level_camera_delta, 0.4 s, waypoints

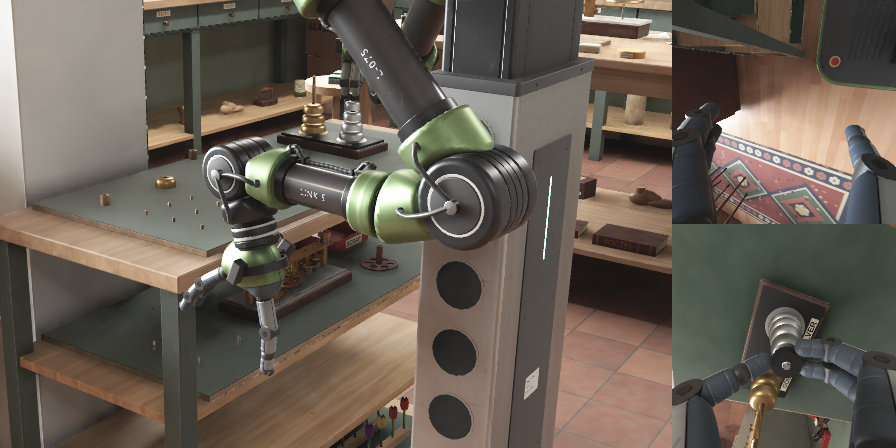R 51 436 2217, 0 100 -1, -22 -1 -98, 21, tips 0 -19 129, 12 18 130, -12 20 131. L -131 573 1267, -31 92 23, 74 39 -55, 126, tips 0 75 145, 12 -74 147, -12 -74 147. Base. Camera 565, 1 31 95, 100 -3 0

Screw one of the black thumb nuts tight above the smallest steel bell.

R501500500500615500482t500505498i500496499m500494499 L500500500500500500500 B500500500
